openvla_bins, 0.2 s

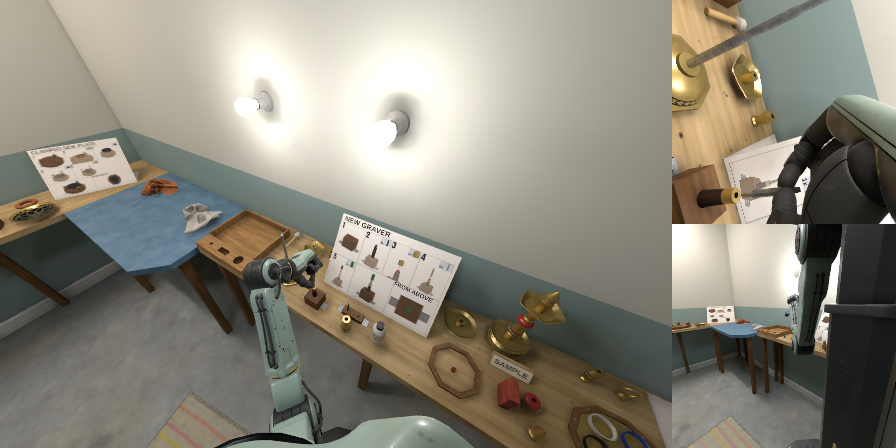R -72 188 774, 50 64 58, 8 -70 71, 0, tips 22 44 128, 25 64 131, 8 54 76, -14 52 67. Base. Head -48 40. Camera 784, 0 -77 -64

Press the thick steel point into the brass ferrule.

128 131 131 127 128 130 1 128 128 128 128 128 128 128 128 128 128 128 128 128 128 128 128 128
